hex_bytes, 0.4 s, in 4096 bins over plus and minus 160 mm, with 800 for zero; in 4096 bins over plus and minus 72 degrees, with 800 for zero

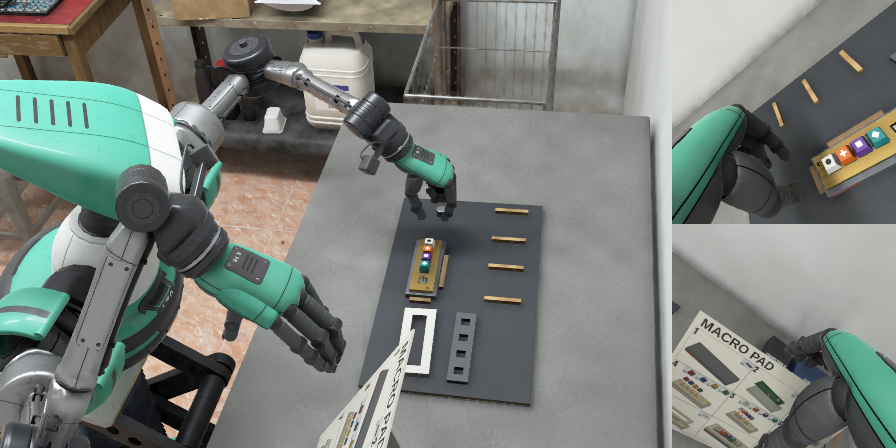R -126 690 630, 0 100 0, 97 0 -24, 96, tips 15 -12 123, 21 106 124, 4 106 125, -13 107 122, -28 104 102. L 73 1002 1182, 1 100 0, -98 1 20, 13, tips 15 -27 125, 15 -67 126, 6 -44 74, -10 -41 66, -21 -39 60. Base. Camera 1077, -6 65 76, 100 10 0

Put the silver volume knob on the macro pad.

8008008008008008000008008008008008008008008008008008008008008008004B57CE89D801808816DCF800800800800800800800800800800800800800800800800800800
